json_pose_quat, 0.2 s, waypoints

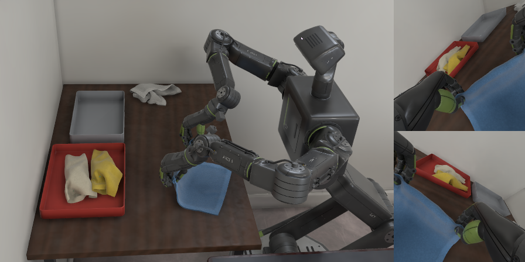R 436 -45 893, 6 9 -99, 98 -21 5, 0, tips 15 44 122, 19 59 126, 3 56 125, -13 52 122, -28 53 109. L 509 143 893, -2 -11 -99, -91 42 -3, 0, tips 16 -42 123, 21 -59 126, 4 -56 124, -12 -52 122, -27 -54 109. Base. Camera 633 1393 1935, -12 -82 -56, -99 11 6
{"right": {"position": [0.436, -0.045, 0.893], "rotation": [0.013, -0.776, -0.628, -0.052], "gripper": 0.000, "thumb": [0.015, 0.044, 0.122], "index": [0.019, 0.059, 0.126], "middle": [0.003, 0.056, 0.125], "ring": [-0.013, 0.052, 0.122], "little": [-0.028, 0.053, 0.109]}, "left": {"position": [0.509, 0.143, 0.893], "rotation": [0.038, 0.537, -0.842, 0.044], "gripper": 0.000, "thumb": [0.016, -0.042, 0.123], "index": [0.021, -0.059, 0.126], "middle": [0.004, -0.056, 0.124], "ring": [-0.012, -0.052, 0.122], "little": [-0.027, -0.054, 0.109]}, "base": [0.000, 0.000, 0.000]}

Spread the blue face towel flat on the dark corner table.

{"right": {"position": [0.415, -0.037, 0.900], "rotation": [-0.003, -0.775, -0.628, -0.065], "thumb": [0.019, 0.070, 0.107], "index": [0.020, 0.039, 0.118], "middle": [0.005, 0.048, 0.121], "ring": [-0.013, 0.053, 0.122], "little": [-0.028, 0.055, 0.109]}, "left": {"position": [0.488, 0.151, 0.899], "rotation": [0.030, 0.536, -0.842, 0.061], "thumb": [0.017, -0.053, 0.118], "index": [0.020, -0.048, 0.122], "middle": [0.004, -0.054, 0.123]}, "base": [0.001, 0.000, 0.000]}
